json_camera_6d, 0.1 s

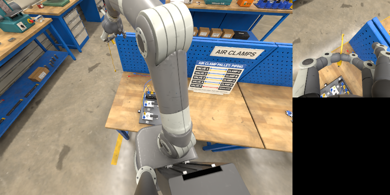R -235 -396 690, -36 10 93, 67 -66 33, 0, tips 0 -12 158, 30 94 177, 0 5 161, -30 94 177. Base. Camera 889, 0 -52 -85
{"arm": {"position": [-0.235, -0.396, 0.690], "rotation": [-0.647, -0.742, -0.174, 0.670, -0.663, 0.335], "gripper": 0.000, "thumb": [0.000, -0.012, 0.158], "index": [0.030, 0.094, 0.177], "middle": [0.000, 0.005, 0.161], "ring": [-0.030, 0.094, 0.177]}, "base": [0.000, 0.000, 0.000]}

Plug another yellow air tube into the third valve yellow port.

{"arm": {"position": [-0.291, -0.384, 0.713], "rotation": [-0.645, -0.743, -0.181, 0.670, -0.663, 0.333], "gripper": 0.000, "thumb": [0.000, 0.013, 0.138], "index": [0.030, 0.094, 0.177], "middle": [0.000, -0.033, 0.125], "ring": [-0.030, 0.094, 0.177]}, "base": [0.000, 0.000, 0.000]}
